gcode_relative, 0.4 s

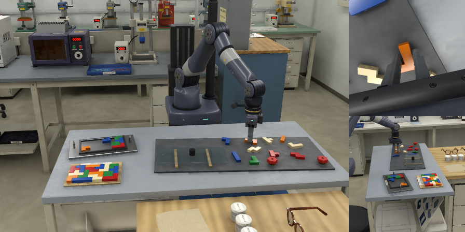R 550 214 30, 0 0 -100, -94 35 0, 24. Base. Camera 1923 -259 716, -92 9 -38, 10 99 0

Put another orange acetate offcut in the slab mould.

G91 G1 X-0.1 Y-0.1 Z-1.6
